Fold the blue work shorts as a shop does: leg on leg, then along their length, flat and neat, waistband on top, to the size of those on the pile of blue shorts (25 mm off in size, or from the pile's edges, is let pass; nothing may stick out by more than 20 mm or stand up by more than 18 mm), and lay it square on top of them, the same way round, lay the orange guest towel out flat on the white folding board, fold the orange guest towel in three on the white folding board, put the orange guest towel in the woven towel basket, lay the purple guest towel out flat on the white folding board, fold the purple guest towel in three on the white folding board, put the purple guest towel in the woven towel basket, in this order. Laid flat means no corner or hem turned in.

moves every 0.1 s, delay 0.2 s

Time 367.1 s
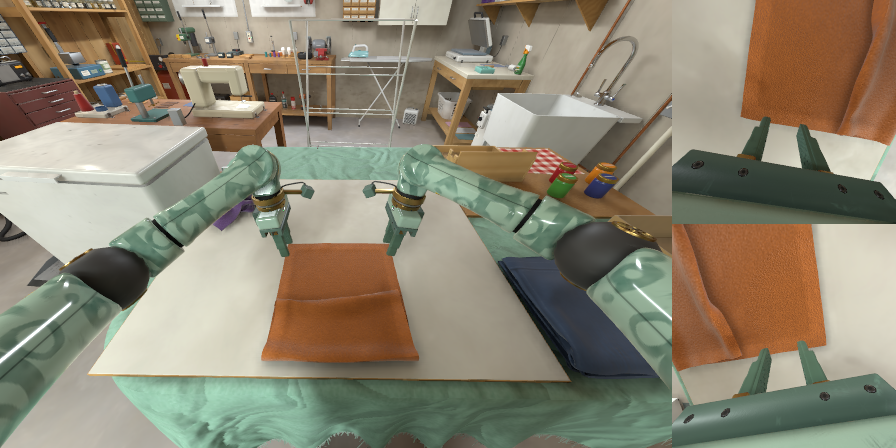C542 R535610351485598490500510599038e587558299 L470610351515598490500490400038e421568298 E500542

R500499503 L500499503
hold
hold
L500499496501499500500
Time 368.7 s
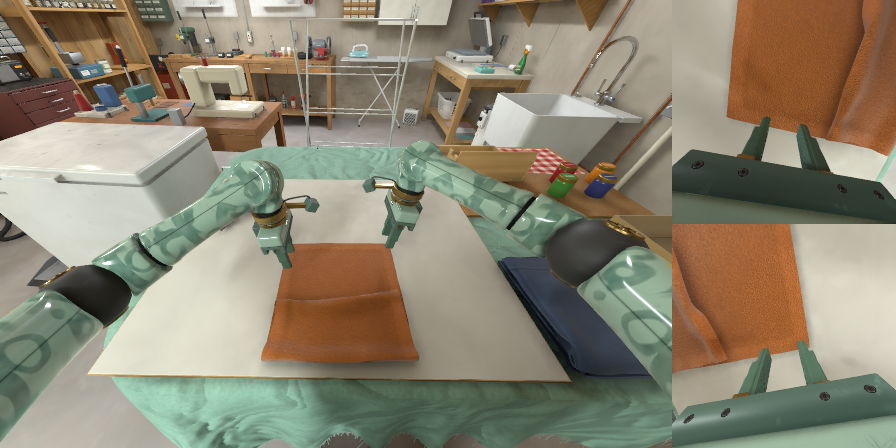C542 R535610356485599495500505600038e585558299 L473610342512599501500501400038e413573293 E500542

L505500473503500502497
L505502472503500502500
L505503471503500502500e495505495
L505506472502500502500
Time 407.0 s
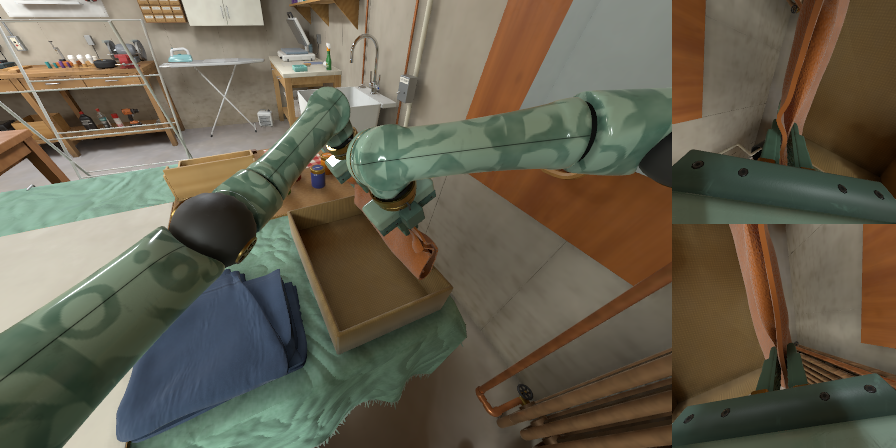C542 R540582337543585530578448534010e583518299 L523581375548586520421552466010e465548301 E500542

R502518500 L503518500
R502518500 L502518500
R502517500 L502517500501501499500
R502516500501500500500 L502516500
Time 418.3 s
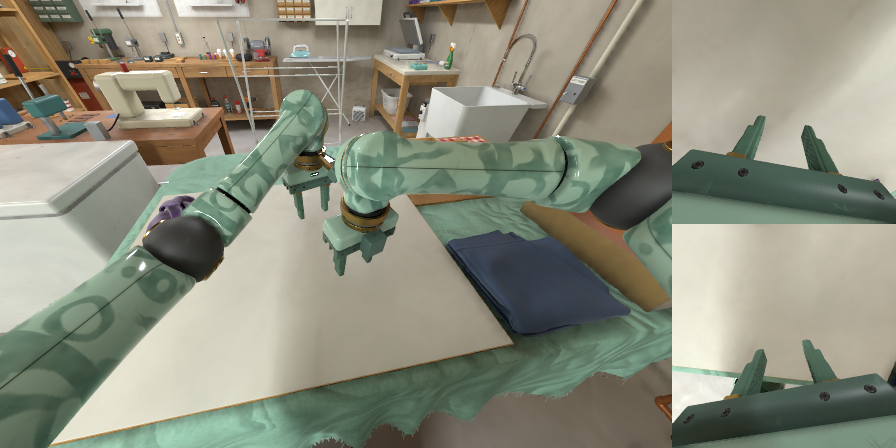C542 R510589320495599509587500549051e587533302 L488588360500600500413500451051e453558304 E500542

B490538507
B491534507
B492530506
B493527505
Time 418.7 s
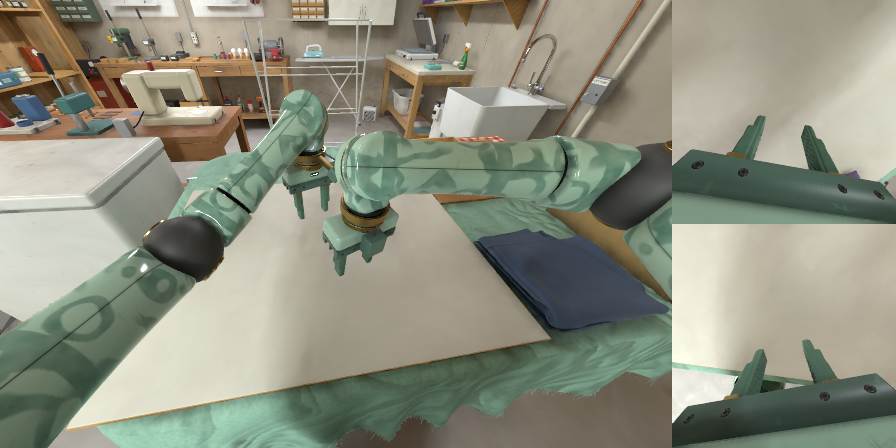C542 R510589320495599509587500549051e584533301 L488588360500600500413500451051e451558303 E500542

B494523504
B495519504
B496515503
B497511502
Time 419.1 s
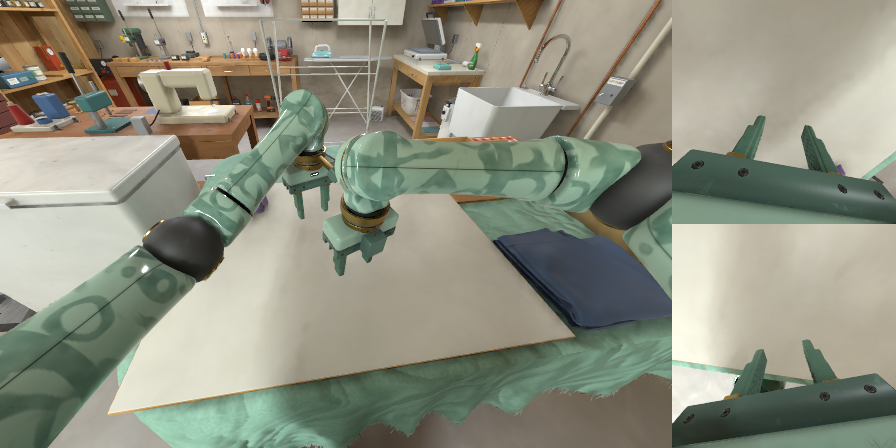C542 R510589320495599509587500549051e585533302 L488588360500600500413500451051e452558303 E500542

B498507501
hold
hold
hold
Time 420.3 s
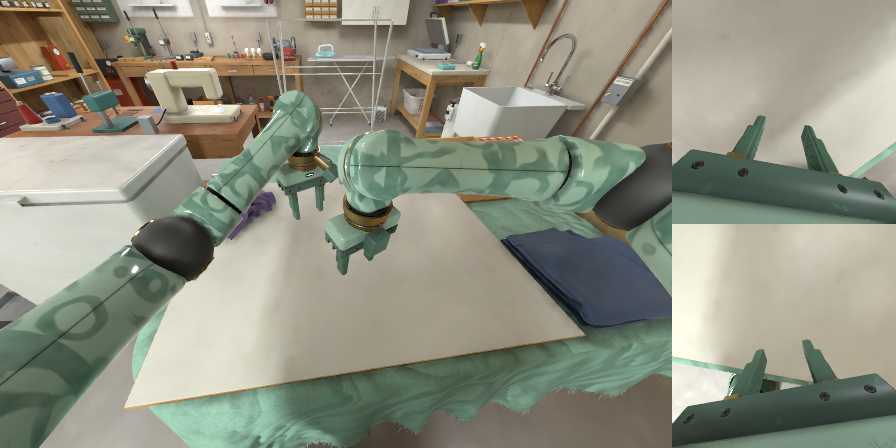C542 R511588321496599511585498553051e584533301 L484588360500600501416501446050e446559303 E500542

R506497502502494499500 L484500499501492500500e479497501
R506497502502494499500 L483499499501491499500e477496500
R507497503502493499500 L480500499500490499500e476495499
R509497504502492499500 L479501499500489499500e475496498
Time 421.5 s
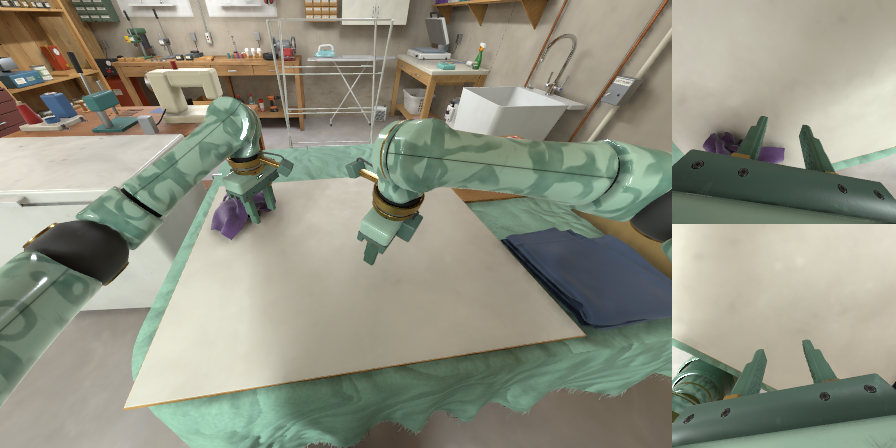C542 R522584326496598521558486580051e594535298 L456590360503600506455506411045e418558300 E500542

R512495505504488498500 L474506503501483500500
R512495505503488498500 L476508503501483500500
R512494505503489498500 L476509504501484500500
R511495505504489498500 L477510504501485500500
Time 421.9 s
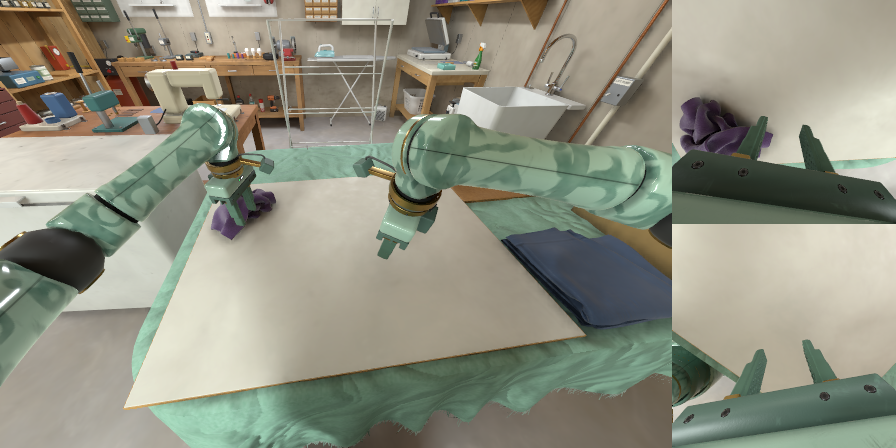C542 R528582329495597525542479588051e599537295 L444593362502600508480508402045e410559297 E500542

R510496505504489498500 L480511504501485501500
R510496504503490498500 L481511505501486501500
R509495504503491498500 L483511505501487500500
R508496503503492498500 L485511504501489500497
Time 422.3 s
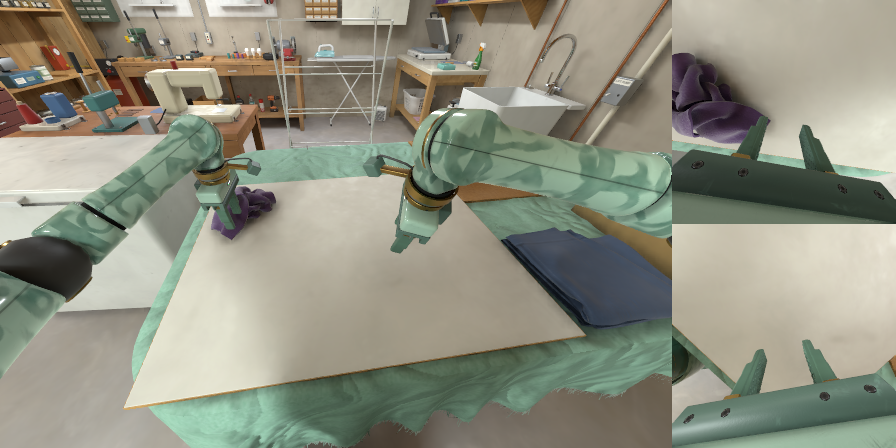C542 R532580331493595529525473593051e603539293 L435598364499600509504509400045e407560295 E500542

R507497503502493498500 L487510503500490500500
R507497503502494499500 L489508503500491500500
R506497502502494499500 L491508503501492500500
R505497501502495499500 L492507503501493500500
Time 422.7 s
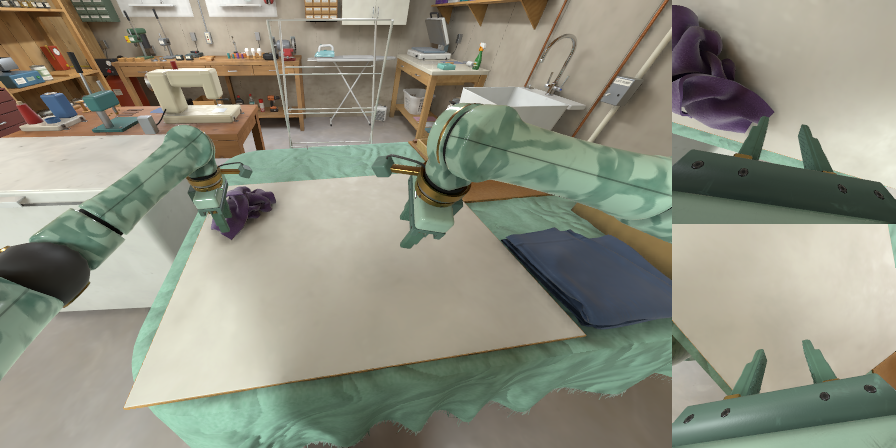C542 R536578333492594532513469594051e606540291 L428603366498600509521509403042e406562294 E500542

R504497501501496499500 L493506503501494500500
R504498502501496499500 L494505502500494500500
R503499501501496500500 L495505502500495500500
R503499501501497500500 L495504502501496501500
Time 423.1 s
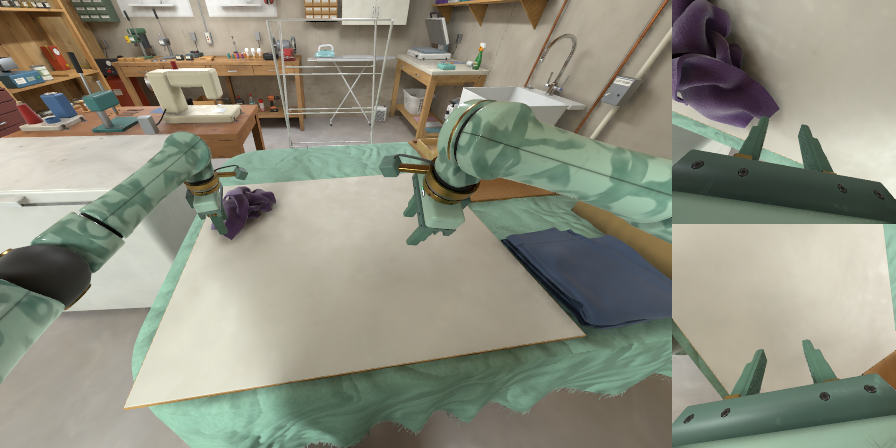C542 R538577334491594533505467594051e609541289 L425606368497600510531510405042e406563294 E500542

hold
L499500500500499500500
R500499499
hold
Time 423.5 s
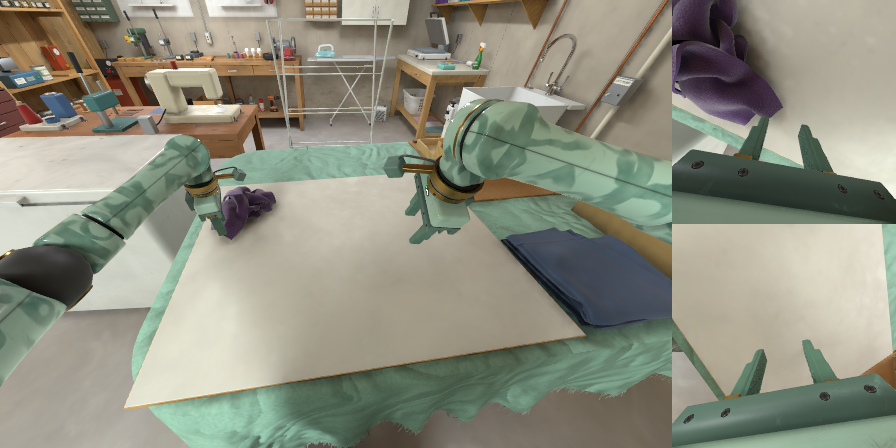C542 R539577334490594534502466594051e610541288 L423608368496599510535511407042e406563294 E500542

hold
L500501501
L500503503500501500500
L499504506
L499506507499501499500
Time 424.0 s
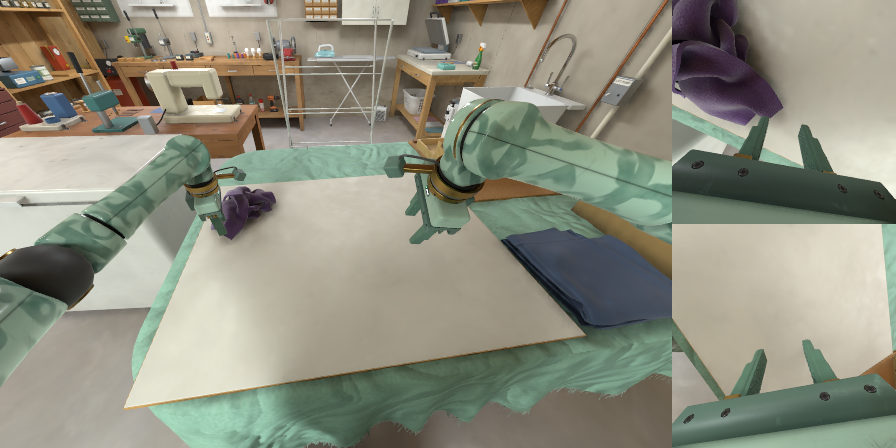C542 R539577334490593534502466594051e610541288 L423608369496599510536510407042e406563294 E500542

L499509508
L499511509499501500500
L499513507499502500500
L499514505499502500500
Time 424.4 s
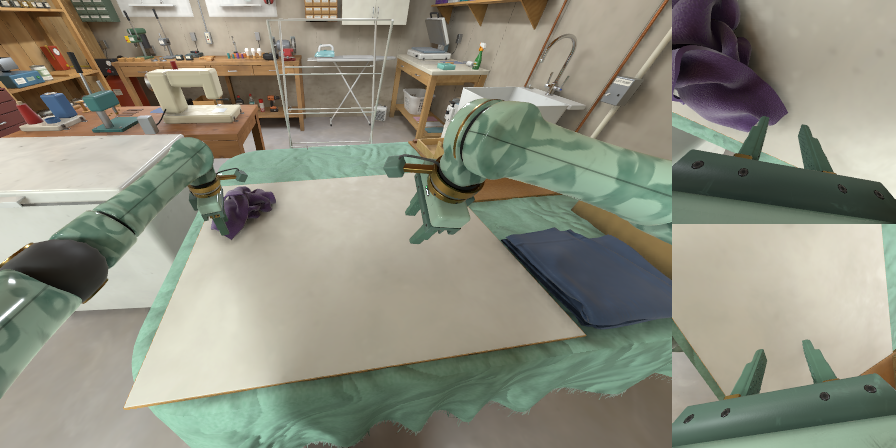C542 R539577334490593534502466594051e610541288 L423611372497600508535509407042e411562296 E500542

L499515504
L500514502500500500500
L500512501
L499510500
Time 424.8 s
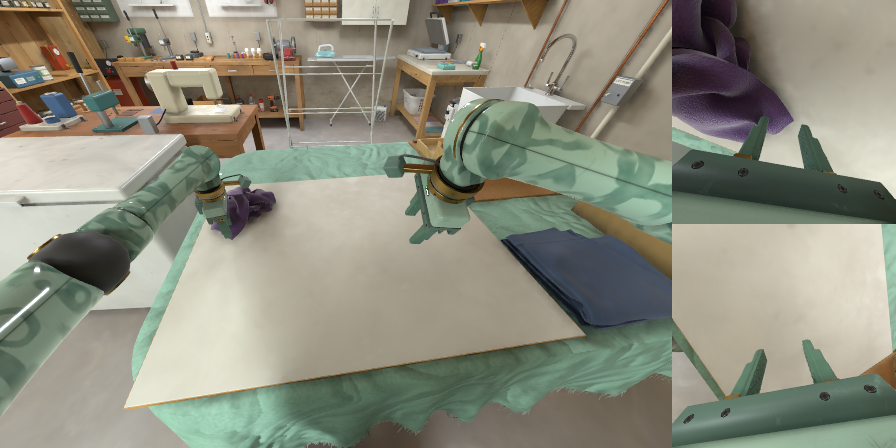C542 R539577334490593534502466594051e610541288 L422618375498600506532507406042e417562299 E500542

L500508500
L501506500
hold
hold
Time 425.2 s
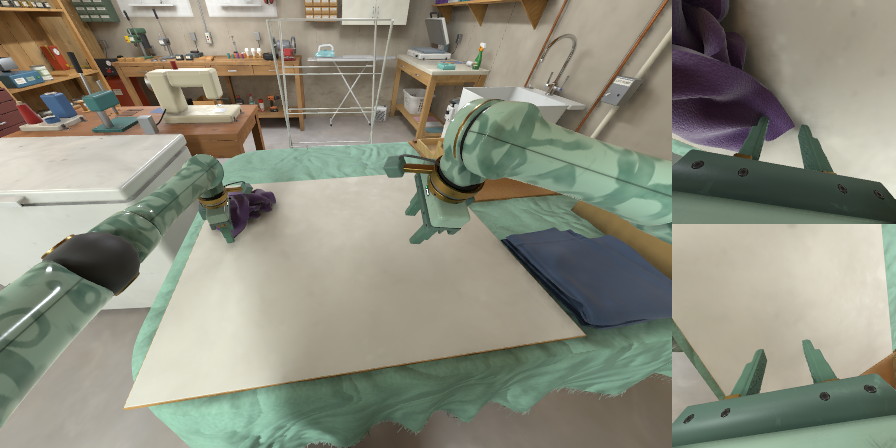C542 R539577334490593534502466594051e610541288 L422622375498600506532507406042e420563299 E500542

hold
L500502499500500500495
L500502500
L500502500499500499497
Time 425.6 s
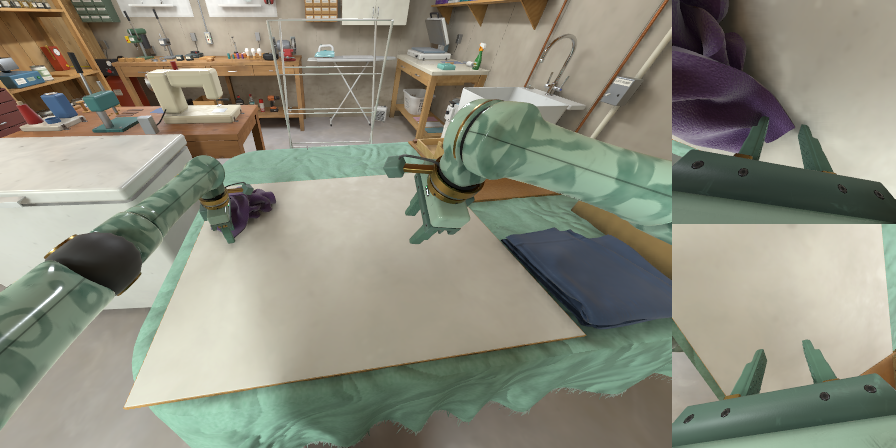C542 R539577334490593534502466594051e610541288 L422623376497600507533507406041e420563300 E500542

L500502499499500499490
hold
L500502498500500500504
hold
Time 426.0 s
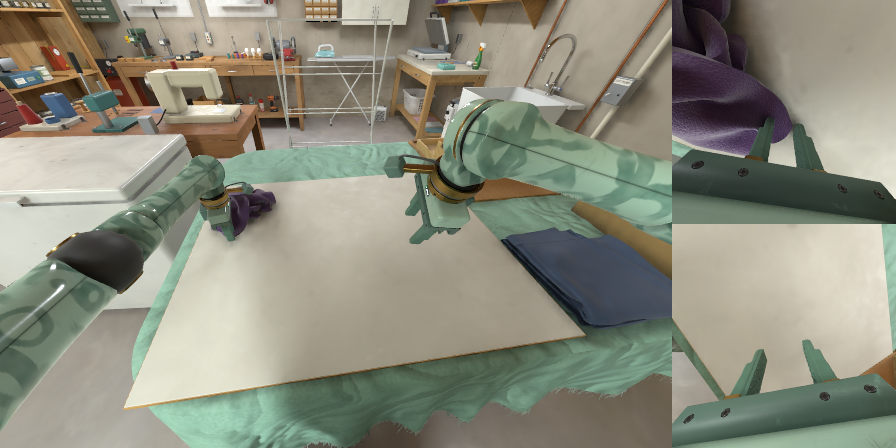C542 R539577334490593534502466594051e610541288 L422623376497600507532507406028e421562300 E500542

L500502499
hold
L499501500499500499493
hold
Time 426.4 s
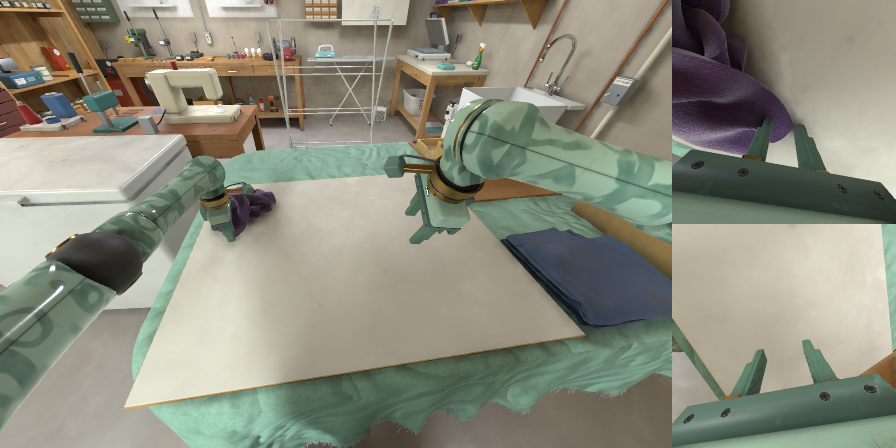C542 R539577334490593534502466594051e610541288 L422623376497600507532508406031e420563300 E500542

hold
L500502499
L500502499500500500496
hold
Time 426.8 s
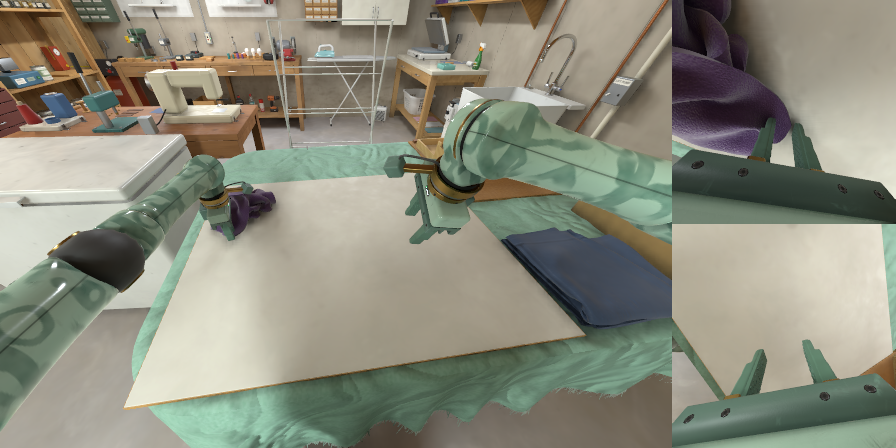C542 R539577334490593534502466594051e610541288 L422623376498600507532507406024e421562300 E500542

L500502499
hold
L500502499499500500494
hold
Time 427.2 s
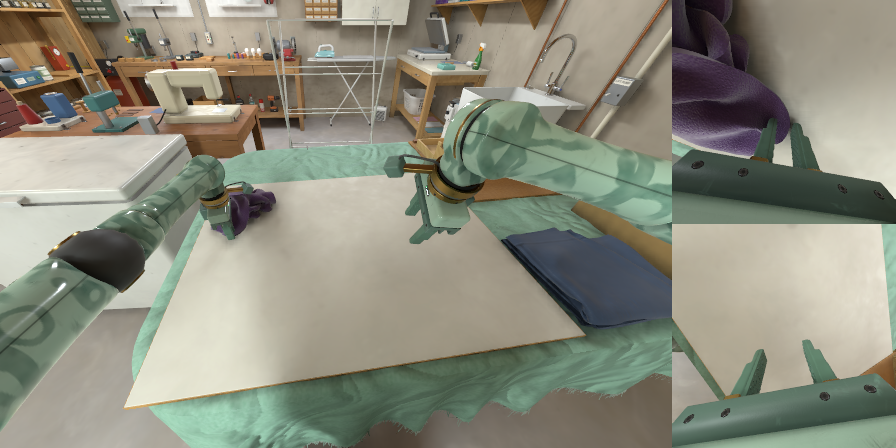C542 R539577334490593534502466594051e610541288 L422623377497600507532508406020e421562300 E500542

L500502499
hold
L500502499500499499495
hold
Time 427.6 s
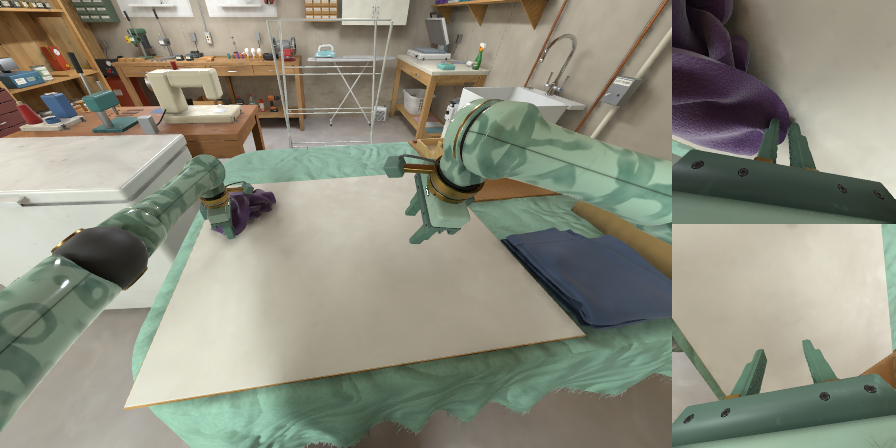C542 R539577334490593534502466594051e610541288 L422623377497600507532507406015e422561301 E500542

L500502499
L500502499499500500500
L500502499499500500496
hold
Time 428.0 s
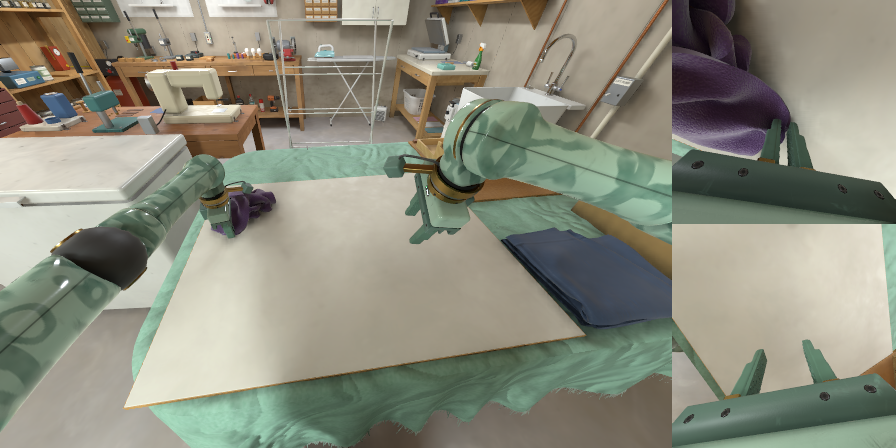C542 R539577334490593534502466594051e610541288 L422623377498600507533508406010e422561301 E500542

L500502499
hold
hold
L499502500500500500490
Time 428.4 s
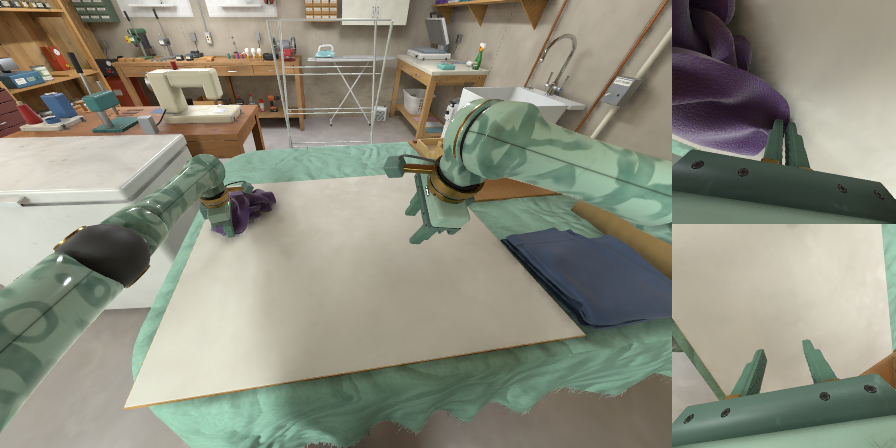C542 R539577334490593534502466594051e610541288 L422623377497600507533507406006e423560301 E500542

hold
hold
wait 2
L500498499
L501494499500501500500
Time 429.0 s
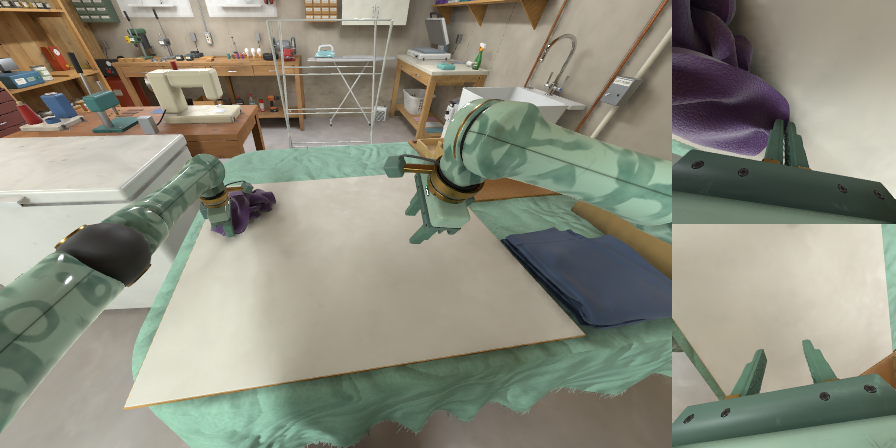C542 R539577334490593534502466594051e610541288 L422623377497600507533507406004e424560301 E500542

L501490499501501500500
L501488498
L502487498502501500500
L502487498
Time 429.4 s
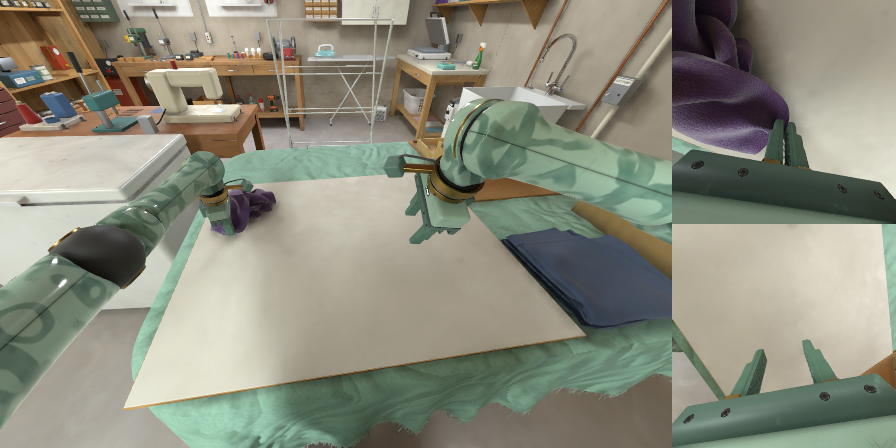C542 R539577334490593534502466594051e610541288 L422620377497600508532508406004e421561300 E500542

L502486498501501501500
L503485498502501501500
L503483498
L502482497502501500500
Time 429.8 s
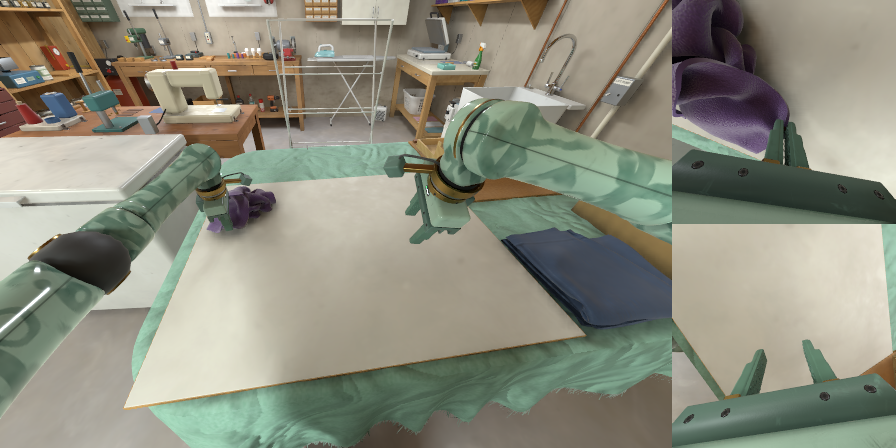C542 R539577334490593534502466594051e610541288 L423615376497599510531510405004e417561299 E500542

L504480497503502500500
L504479497503502501500
L505477496504502501500
L505476496505502500500
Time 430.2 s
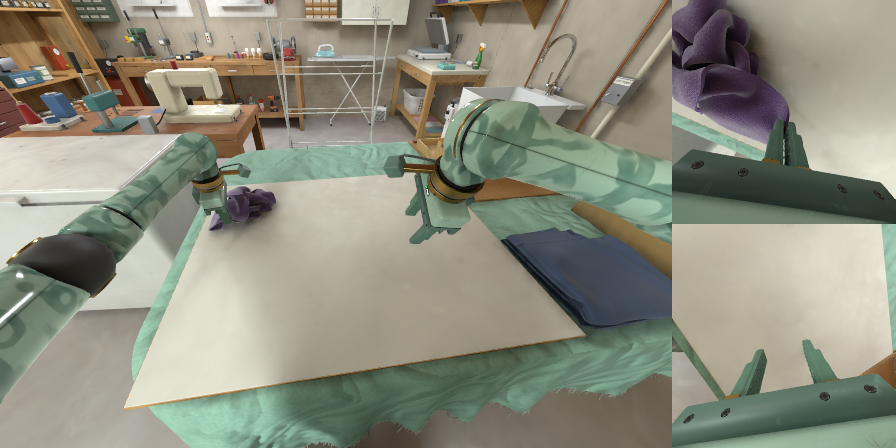C542 R539577334490593534502466594051e610541288 L424607375496599514529514405004e412561297 E500542

L506474495505502500500
L507472495505503500500
L508471494505503500500
L508469493505503500500
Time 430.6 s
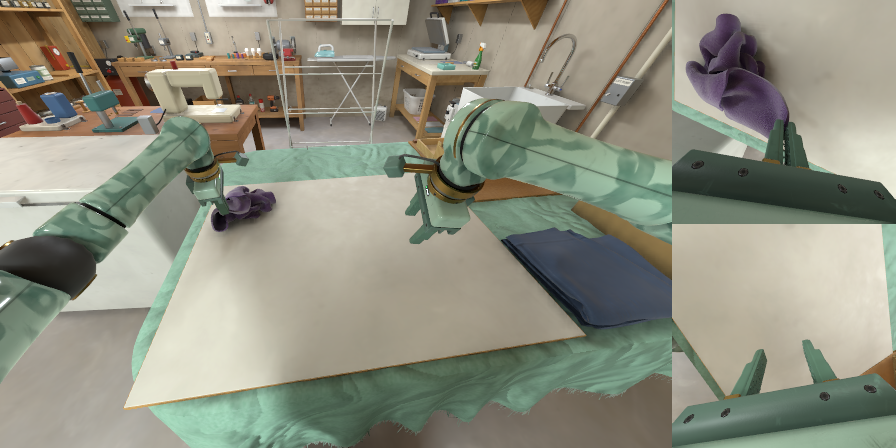C542 R539577334490593534502466594051e610541288 L427596374496598521526521406004e407560295 E500542

L509467493506503500500
L509466492506503500500
L510465492507503500500
L509464492507503500500
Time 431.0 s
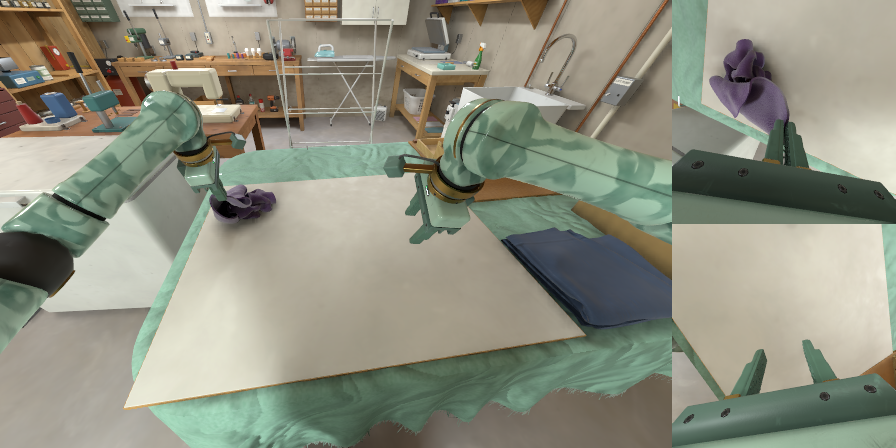C542 R539577334490593534502466594051e610541288 L430583371497596529522529407004e403557294 E500542

L510463492508504500500
L510461492509504500500
L510460492509504500500
L510460492510504499500
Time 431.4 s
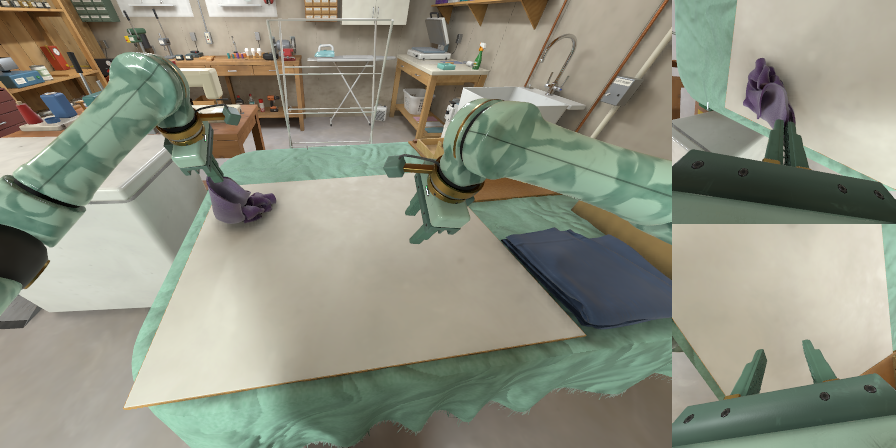C542 R539577334490593534502466594051e610541288 L435567367499592540517540410004e399551293 E500542

L510461492510504499500
L510460492510504499500
L510460491510504500500
L510461491509505500500
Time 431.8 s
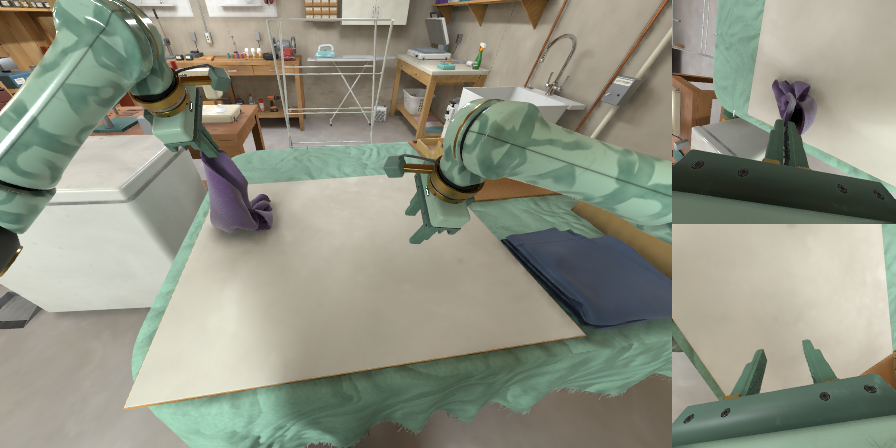C542 R539577334490593534502466594051e610541288 L439549364502585553512553416004e397545292 E500542

L509461492509504499500e502489501
L509461493510504499500
L508463493509504500500
L507464493509504500500
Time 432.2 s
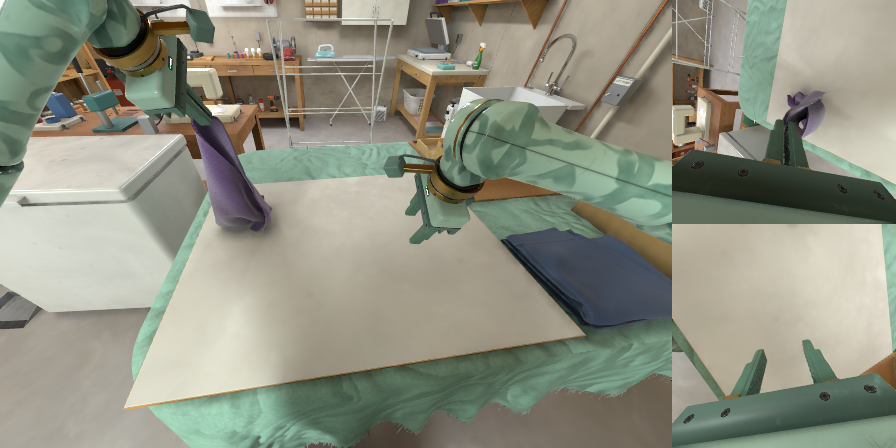C542 R539577334490593534502466594051e610541288 L443532360506576565508564424004e397539292 E500542

L507466493508503499500
L507466493507503499500
L506467494507503499500
L506470494507503499500e505493502
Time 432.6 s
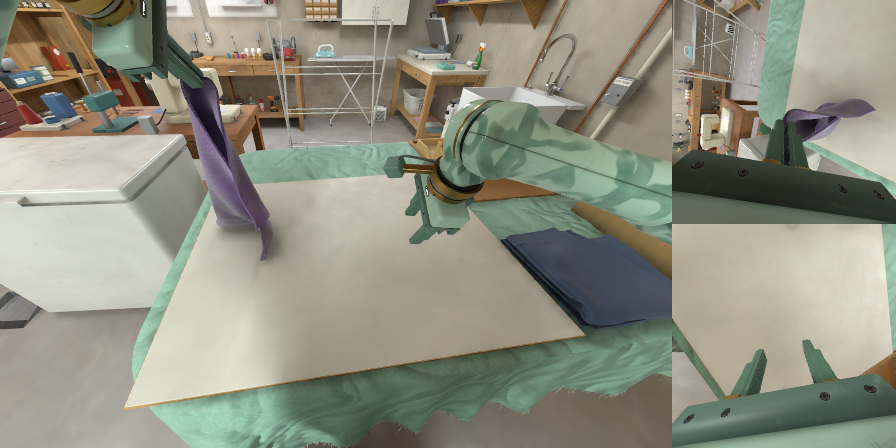C542 R539577334490593534502466594051e610541288 L447516358511567574504574432004e398533293 E500542

L505472495507503500500
L504473495506502500500
L504475495506502499500
L504477495506502499500
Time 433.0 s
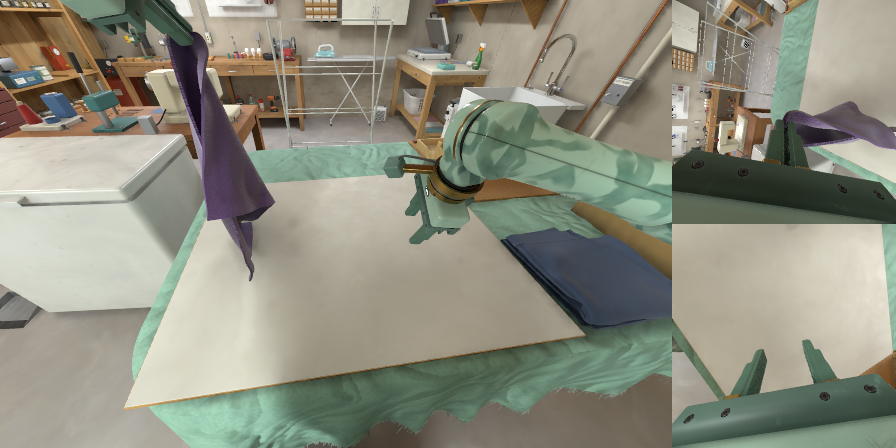C542 R539577334490593534502466594051e610541288 L449503355515559579502580440004e400528293 E500542

L503478496505502500500
L503481496504502500500
L503482496504502499500
L503483497504501500500
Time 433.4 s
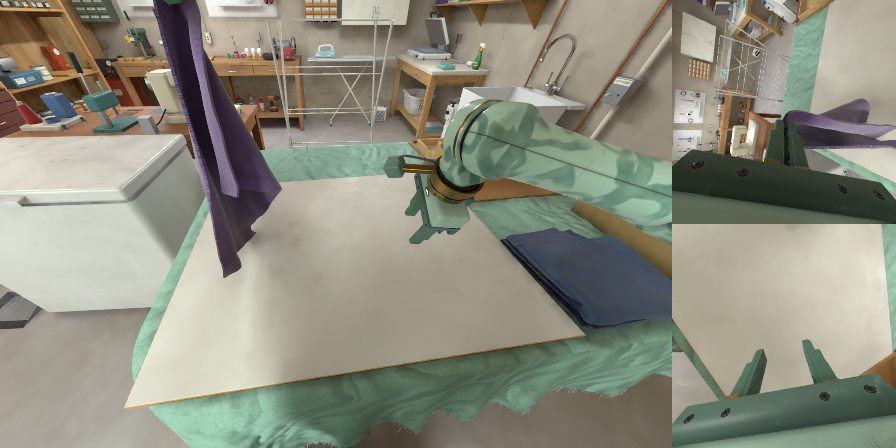C542 R539577334490593534502466594051e610541288 L451494353518553583501584446004e402523293 E500542

L502485497504501500500
L502486497504501500500
L502487497503501500500
L502488497503501500500e505498502
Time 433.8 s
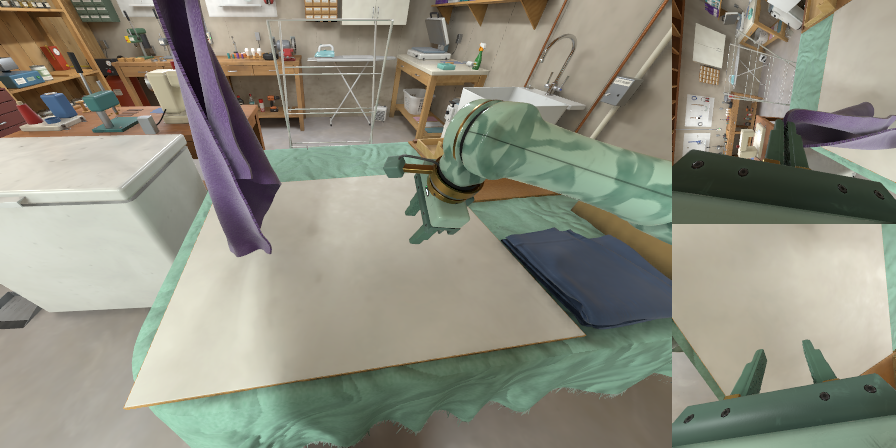C542 R539577334490593534502466594051e610541288 L452485352520548585500587451004e404520293 E500542

L502488497503501499500
L502489498503501499500
L500493498
hold
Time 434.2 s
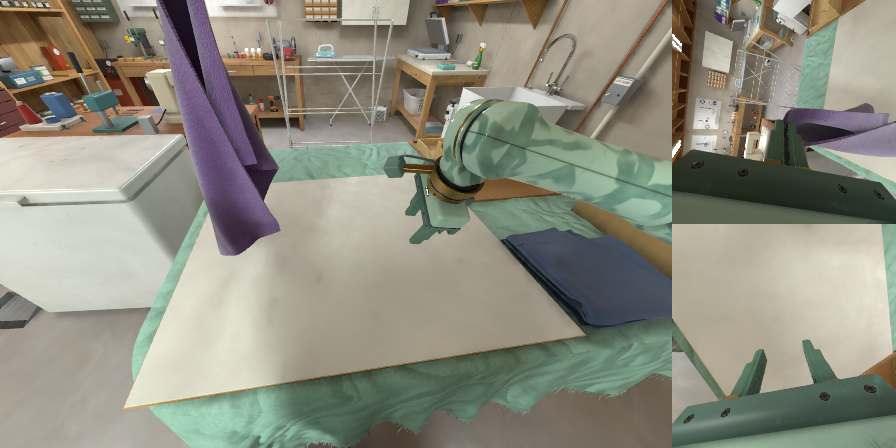C542 R539577334490593534502466594051e610541288 L453481351522545587499589454004e405518294 E500542

L500499499
hold
hold
hold
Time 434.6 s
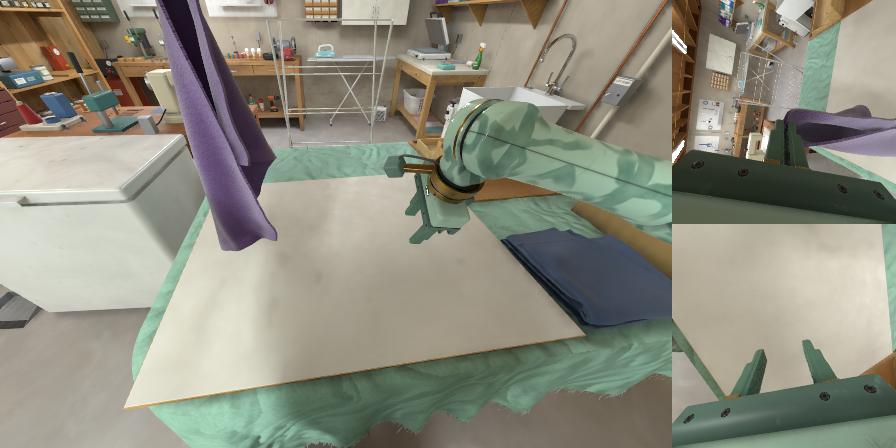C542 R539577334490593534502466594051e610541288 L453478351522543588500590456004e406518294 E500542

hold
hold
hold
hold
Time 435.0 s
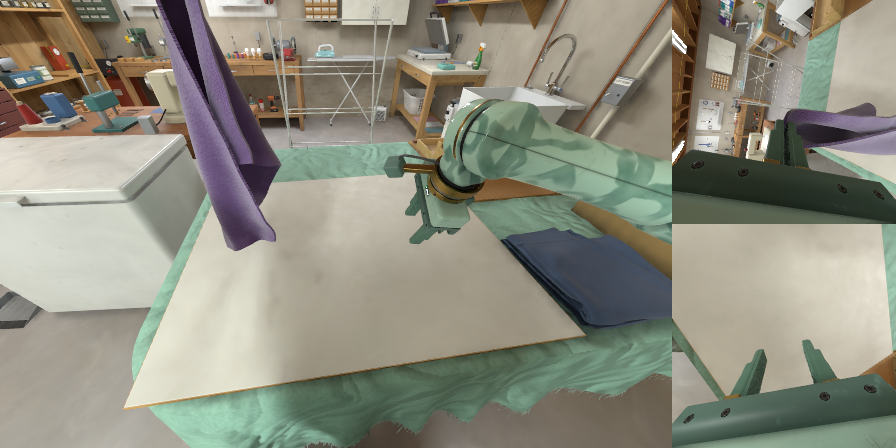C542 R539577334490593534502466594051e610541288 L453478351522543588500590456004e406518294 E500542

R497497499500499502500
R494494498499499504497
R493493498499499505500
R492493498499499505500
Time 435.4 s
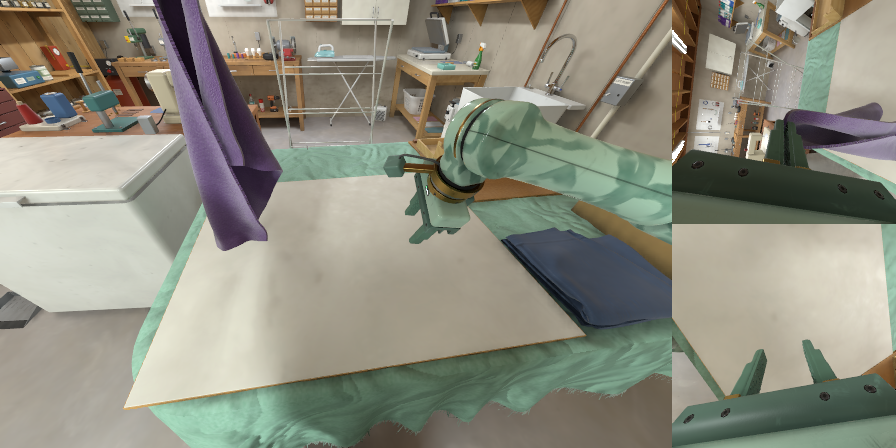C542 R539577334489593534502466594051e610541288 L453479351522543588500590456004e406518294 E500542

R491492497499498506500
R489491497499498507500
R488490497498498508500
R486489497498498509497
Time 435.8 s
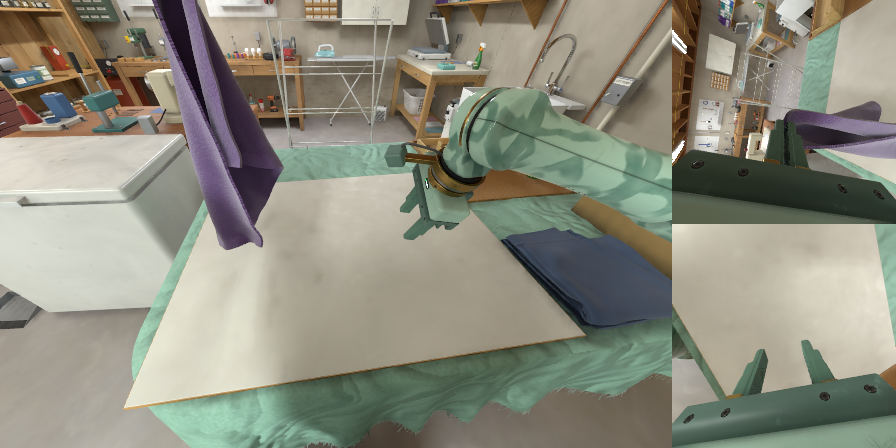C542 R535574333481593532503468595048e610542288 L453479351522543588500590456004e406518294 E500542

R484488497498498510500
R482486497497498511500e497508502
R480484497497497513500
R479484497497497514497
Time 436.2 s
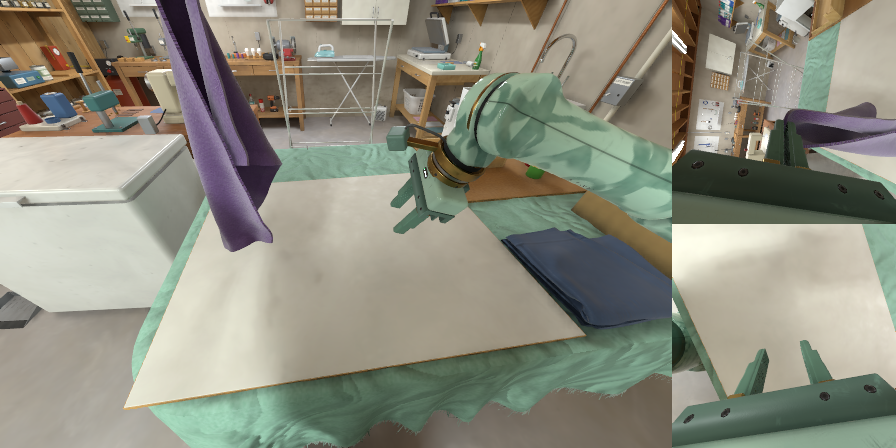C542 R530570332469591529504470595045e609542288 L453479351522543588500590456004e406518294 E500542

R477484497497497515500
R476483497497497516500
R475483498497496516500
R474484498496496516497
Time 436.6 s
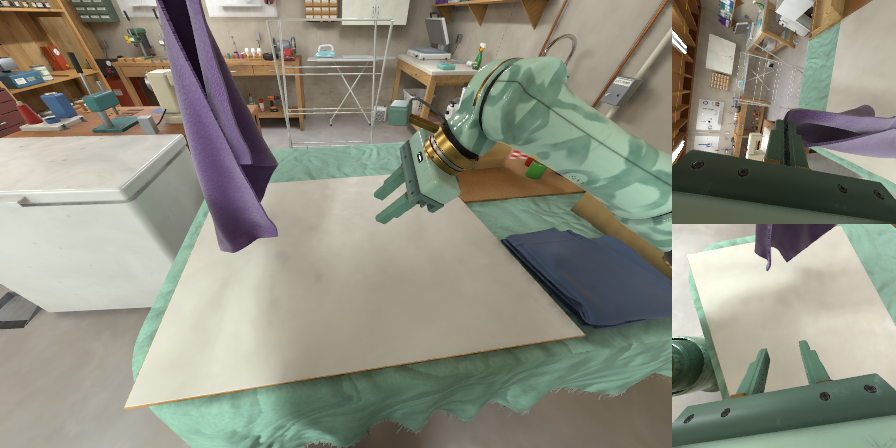C542 R521563331451584523505476597042e607546290 L453479351522543588500590456004e406518294 E500542

R474485498496498517500
R474485498497499518500
R476485500498500517500
R476485501498500517497
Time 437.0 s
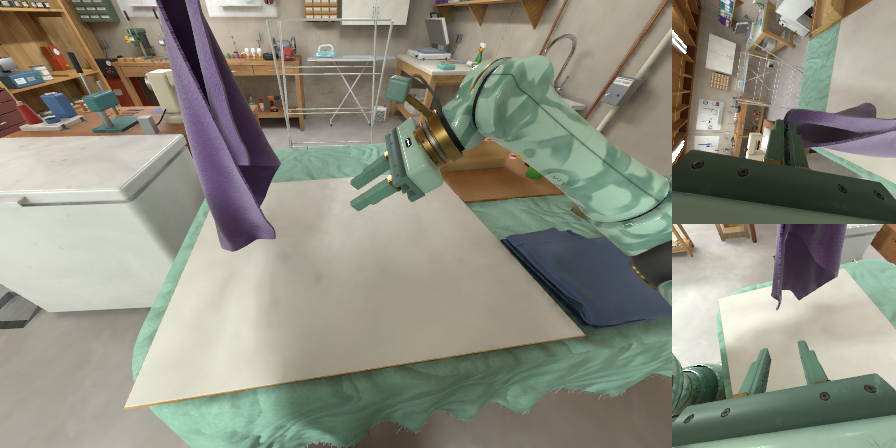C542 R508555331428568515506484599039e603552292 L453479351522543588500590456004e406518294 E500542

R476487502497500516500
R477488502497500515500
R480489502498500514500
R482490502498500513500
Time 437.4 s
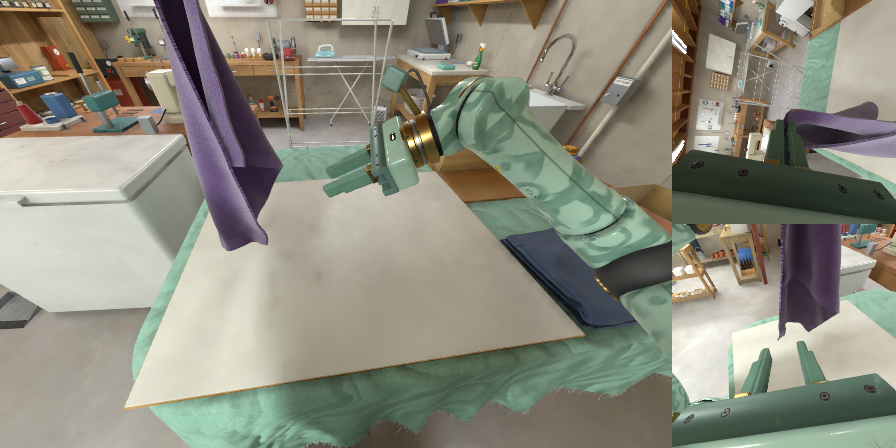C542 R498550331415551513509489599036e598560293 L453479351522543588500590456004e406518294 E500542

R484491502498500511500
R485493502498500510497
R487494502499500509500
R489494502499500508500
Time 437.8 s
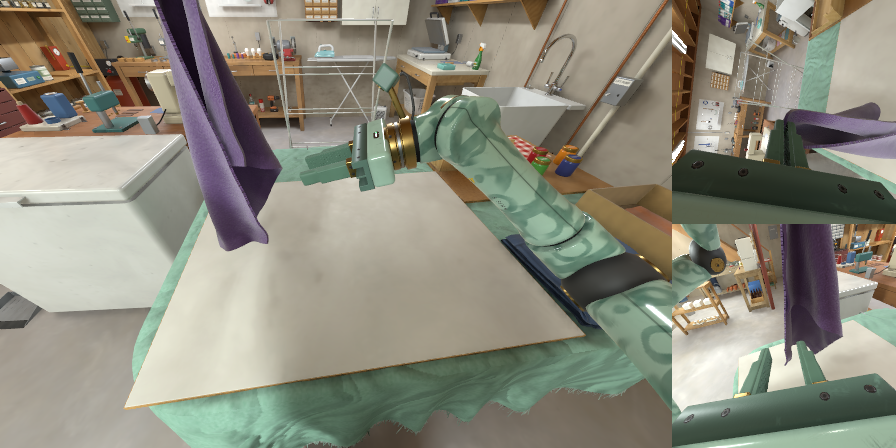C542 R488545333406531511510495599036e592567294 L453479351522543588500590456004e406518294 E500542

R490496501499500506500
R491496501499500506500
R493496501499500505500
R494497501499500504500
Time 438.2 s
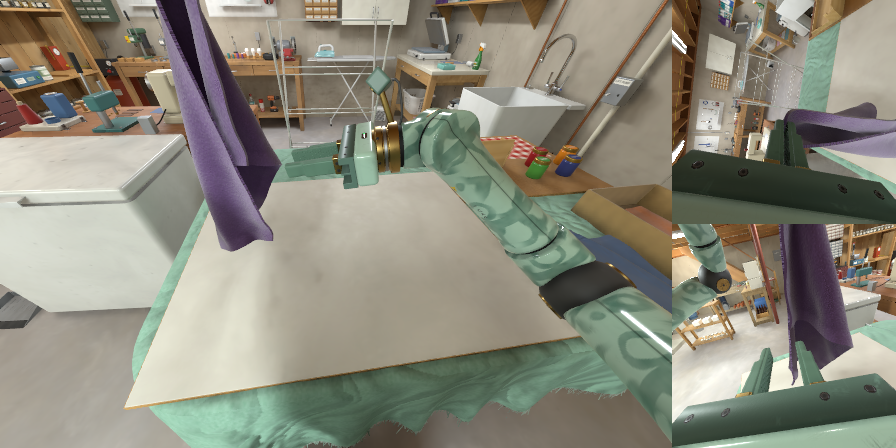C542 R483543334403520510510498599033e587571294 L453479351522543588500590456004e406518294 E500542

R496498500500500503500
hold
hold
hold
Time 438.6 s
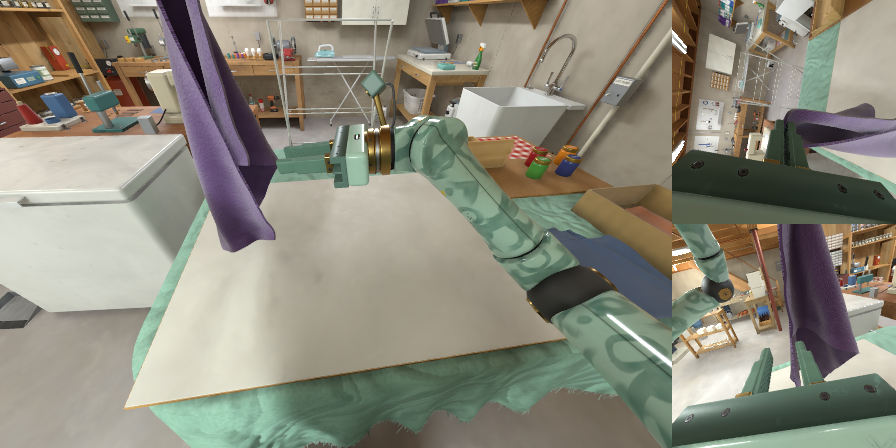C542 R480542335401514510510500599033e584574294 L453479351522543588500590456004e406518294 E500542

hold
hold
hold
hold
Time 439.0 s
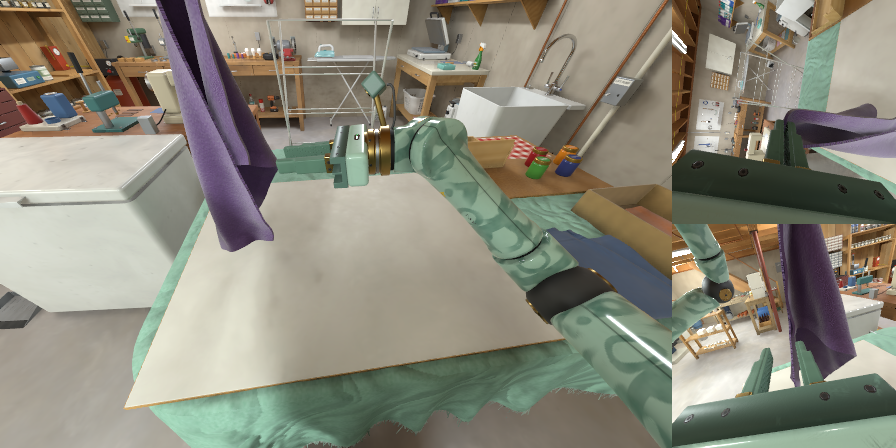C542 R480542335401514510510500599033e584574294 L453479351522543588500590456004e406518294 E500542

hold
hold
hold
hold
